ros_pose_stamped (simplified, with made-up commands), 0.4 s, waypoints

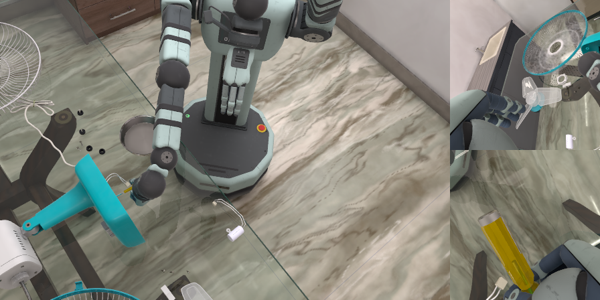R 580 -247 54, -52 -70 -49, 33 37 -87, 0, tips 15 33 103, 15 40 103, 5 39 51, -9 36 47. L 485 -17 423, 0 0 -100, -100 0 0, 81, tips 13 10 103, 18 -89 104, 3 -89 105, -11 -90 102. Camera 1059 -27 1133, -51 3 -86, -13 99 11
right_pose: {position: {x: 0.5796, y: -0.2469, z: 0.0544}, orientation: {x: -0.287, y: -0.814, z: 0.483, w: 0.147}}
right_gripper: {position: 0.0000}
right_thumb: {thumb_x: 0.0150, thumb_y: 0.0332, thumb_z: 0.1033}
right_index: {index_x: 0.0147, index_y: 0.0397, index_z: 0.1032}
right_middle: {middle_x: 0.0052, middle_y: 0.0387, middle_z: 0.0508}
right_ring: {ring_x: -0.0086, ring_y: 0.0359, ring_z: 0.0468}
left_pose: {position: {x: 0.4845, y: -0.0169, z: 0.4231}, orientation: {x: 0.707, y: -0.707, z: -0.001, w: 0.000}}
left_gripper: {position: 0.0806}
left_thumb: {thumb_x: 0.0126, thumb_y: 0.0103, thumb_z: 0.1033}
left_index: {index_x: 0.0177, index_y: -0.0890, index_z: 0.1043}
left_middle: {middle_x: 0.0034, middle_y: -0.0895, middle_z: 0.1053}
left_ring: {ring_x: -0.0106, ring_y: -0.0901, ring_z: 0.1021}

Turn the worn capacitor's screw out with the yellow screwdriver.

right_pose: {position: {x: 0.5794, y: -0.2483, z: 0.0532}, orientation: {x: -0.320, y: -0.848, z: 0.407, w: 0.118}}
right_thumb: {thumb_x: 0.0178, thumb_y: 0.0655, thumb_z: 0.0842}
right_index: {index_x: 0.0207, index_y: 0.0149, index_z: 0.0863}
right_middle: {middle_x: 0.0052, middle_y: 0.0377, middle_z: 0.0527}
right_ring: {ring_x: -0.0086, ring_y: 0.0359, ring_z: 0.0470}
left_pose: {position: {x: 0.4848, y: -0.0173, z: 0.4229}, orientation: {x: 0.707, y: -0.707, z: -0.001, w: 0.000}}
